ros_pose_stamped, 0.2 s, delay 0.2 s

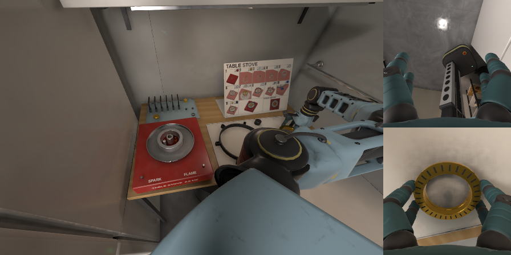R -9 -721 885, 0 0 -100, 48 -88 -1, 93, tips 19 -54 132, 19 56 132, -19 55 132, -19 -55 132. L 154 457 1134, -4 7 -100, 83 -55 -8, 112, tips 19 66 131, 19 -66 131, -19 -66 131, -19 66 131. Base. Head -50 47. Camera 100 -63 1395, 44 -52 -74, -76 -64 0
right_pose: {position: {x: -0.0089, y: -0.7211, z: 0.8848}, orientation: {x: -0.969, y: -0.247, z: 0.000, w: 0.003}}
right_gripper: {position: 0.0929}
right_thumb: {thumb_x: 0.0188, thumb_y: -0.0536, thumb_z: 0.1315}
right_index: {index_x: 0.0186, index_y: 0.0555, index_z: 0.1317}
right_middle: {middle_x: -0.0186, middle_y: 0.0550, middle_z: 0.1319}
right_ring: {ring_x: -0.0186, ring_y: -0.0546, ring_z: 0.1317}
left_pose: {position: {x: 0.1541, y: 0.4574, z: 1.1339}, orientation: {x: -0.880, y: -0.473, z: 0.003, w: 0.041}}
left_gripper: {position: 0.1117}
left_thumb: {thumb_x: 0.0186, thumb_y: 0.0661, thumb_z: 0.1311}
left_index: {index_x: 0.0186, index_y: -0.0661, index_z: 0.1310}
left_middle: {middle_x: -0.0186, middle_y: -0.0661, middle_z: 0.1310}
left_ring: {ring_x: -0.0186, ring_y: 0.0661, ring_z: 0.1310}
base: {forward: 0.0000, left: 0.0000, turn_left: 0.000}
head: {pan: -0.870, tilt: 0.827}

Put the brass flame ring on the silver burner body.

right_pose: {position: {x: 0.0786, y: -0.6511, z: 0.9237}, orientation: {x: -0.969, y: -0.247, z: 0.000, w: 0.002}}
right_gripper: {position: 0.0779}
right_thumb: {thumb_x: 0.0186, thumb_y: -0.0372, thumb_z: 0.1326}
right_index: {index_x: 0.0186, index_y: 0.0279, index_z: 0.1332}
right_middle: {middle_x: -0.0186, middle_y: 0.0274, middle_z: 0.1333}
right_ring: {ring_x: -0.0186, ring_y: -0.0270, ring_z: 0.1326}
left_pose: {position: {x: 0.1540, y: 0.4583, z: 1.1335}, orientation: {x: -0.880, y: -0.473, z: 0.003, w: 0.041}}
